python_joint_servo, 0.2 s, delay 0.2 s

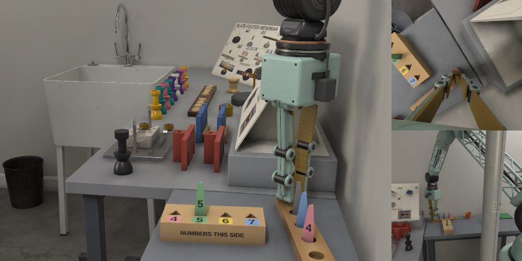R joints -31 47 96 0 37 71, 735 425 49, 0 0 -100, 65 76 0, 26. Torso joints 164. Camera 664 -353 375, -13 95 -28, 99 14 1
arm.servo_j([-0.542, 0.827, 1.678, 0.003, 0.638, 1.242])
arm.gripper.move(0.026)
torso.move(0.164)

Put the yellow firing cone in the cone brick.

arm.servo_j([-0.542, 0.828, 1.678, 0.003, 0.639, 1.242])
arm.gripper.move(0.000)
